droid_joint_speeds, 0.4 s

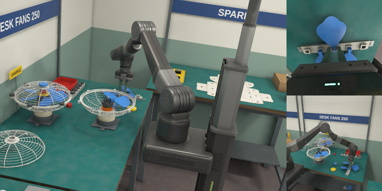R joints 54 68 51 2 64 36, 403 -569 39, 0 6 -100, -100 1 0, 22. Torso joints 491. Base. Camera 60 1419 865, 10 -92 -39, -98 -15 12

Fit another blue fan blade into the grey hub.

[0.00, 0.00, 0.00, 0.00, 0.00, 0.00, 1.00, 0.000, 0.000, 0.000, 0.000]
